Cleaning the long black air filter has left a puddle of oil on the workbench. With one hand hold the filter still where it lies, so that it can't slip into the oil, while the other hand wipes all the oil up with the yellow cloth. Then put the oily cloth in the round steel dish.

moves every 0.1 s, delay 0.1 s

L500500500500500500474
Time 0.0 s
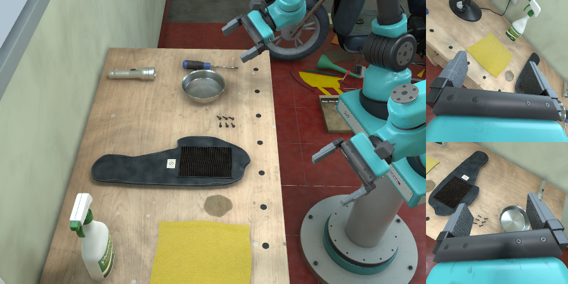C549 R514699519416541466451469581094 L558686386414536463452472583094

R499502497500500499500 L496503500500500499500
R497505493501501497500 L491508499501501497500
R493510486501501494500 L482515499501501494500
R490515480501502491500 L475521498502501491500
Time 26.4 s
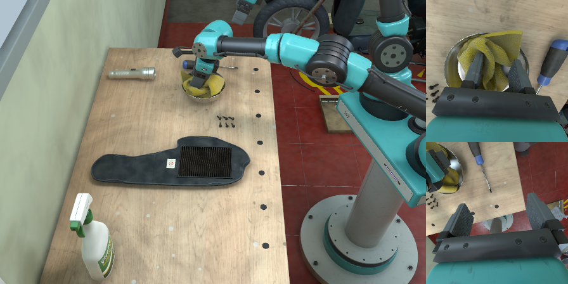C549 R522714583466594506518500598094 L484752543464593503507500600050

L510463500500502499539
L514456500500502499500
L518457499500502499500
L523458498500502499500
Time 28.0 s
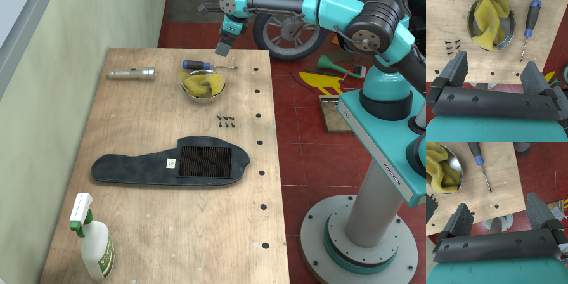C549 R522714583466594506518500598094 L507715542466594505513500599094

hold
hold
hold
hold
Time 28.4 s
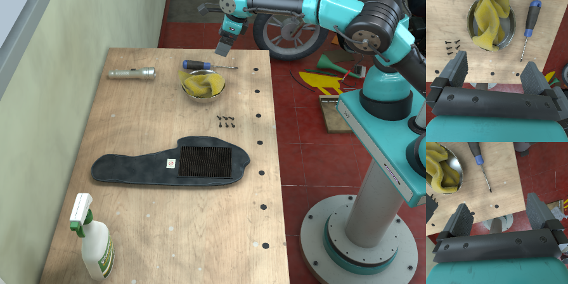C549 R522714583466594506518500598094 L507715542466594505513500599094

hold
hold
hold
hold
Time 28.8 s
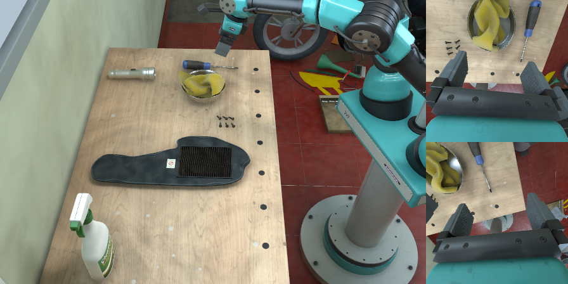C549 R522714583466594506518500598094 L507715542466594505513500599094

hold
hold
hold
hold
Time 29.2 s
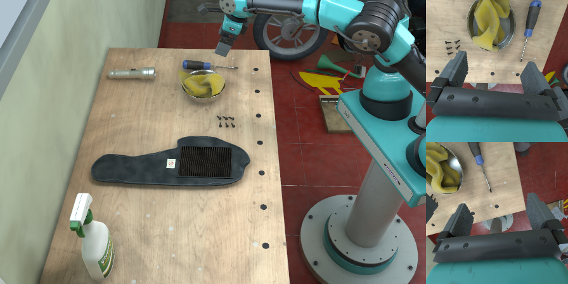C549 R522714583466594506518500598094 L507715542466594505513500599094

done
